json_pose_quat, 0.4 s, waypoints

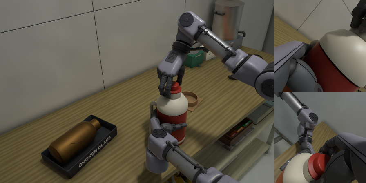R 669 -171 1012, 0 0 -100, 5 100 0, 51, tips 14 14 124, 24 81 125, 5 80 125, -11 40 62, -27 37 56. L 665 -168 886, -12 -98 -17, -99 12 0, 96, tips 16 11 123, 27 -111 120, 5 -110 124, -17 -111 120, -40 -103 101. Base. Camera 297 439 1484, 55 -62 -56, -76 -64 -4
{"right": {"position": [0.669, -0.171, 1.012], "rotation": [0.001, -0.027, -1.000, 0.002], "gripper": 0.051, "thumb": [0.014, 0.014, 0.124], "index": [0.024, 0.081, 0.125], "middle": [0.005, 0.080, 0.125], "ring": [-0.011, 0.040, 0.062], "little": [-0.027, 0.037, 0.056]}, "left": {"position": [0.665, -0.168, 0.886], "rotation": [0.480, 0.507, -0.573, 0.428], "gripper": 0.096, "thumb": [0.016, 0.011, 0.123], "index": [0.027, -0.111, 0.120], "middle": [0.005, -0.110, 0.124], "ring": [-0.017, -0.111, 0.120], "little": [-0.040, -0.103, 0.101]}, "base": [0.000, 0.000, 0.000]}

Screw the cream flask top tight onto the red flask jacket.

{"right": {"position": [0.669, -0.170, 1.011], "rotation": [0.000, -0.393, -0.920, -0.001], "gripper": 0.036, "thumb": [0.020, 0.060, 0.108], "index": [0.022, 0.056, 0.120], "middle": [0.005, 0.056, 0.117], "ring": [-0.011, 0.040, 0.058], "little": [-0.027, 0.037, 0.054]}, "left": {"position": [0.665, -0.168, 0.885], "rotation": [0.481, 0.509, -0.572, 0.428], "gripper": 0.092, "thumb": [0.013, -0.022, 0.124], "index": [0.031, -0.090, 0.125], "middle": [0.006, -0.089, 0.126], "ring": [-0.017, -0.099, 0.123], "little": [-0.045, -0.097, 0.105]}}
